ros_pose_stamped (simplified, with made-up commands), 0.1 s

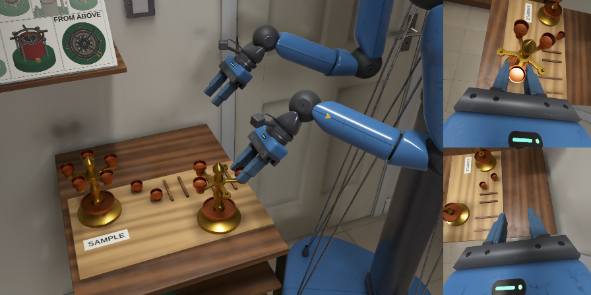R 504 -98 207, 65 28 -71, 48 -87 9, 45. L 412 196 164, 65 27 -71, 39 -92 0, 32. Base. Camera 391 1034 845, 6 -81 -59, -100 -8 0
right_pose: {position: {x: 0.5044, y: -0.0984, z: 0.2068}, orientation: {x: -0.889, y: -0.249, z: -0.380, w: 0.053}}
right_gripper: {position: 0.0450}
left_pose: {position: {x: 0.4117, y: 0.1959, z: 0.1641}, orientation: {x: -0.906, y: -0.184, z: -0.373, w: 0.075}}
left_gripper: {position: 0.0325}
base: {forward: 0.0000, left: 0.0000, turn_left: 0.000}

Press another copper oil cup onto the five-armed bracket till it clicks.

right_pose: {position: {x: 0.5035, y: -0.0988, z: 0.2067}, orientation: {x: -0.889, y: -0.249, z: -0.380, w: 0.053}}
left_pose: {position: {x: 0.4102, y: 0.1952, z: 0.1666}, orientation: {x: -0.905, y: -0.184, z: -0.375, w: 0.077}}
left_gripper: {position: 0.0455}
base: {forward: 0.0000, left: 0.0001, turn_left: 0.000}
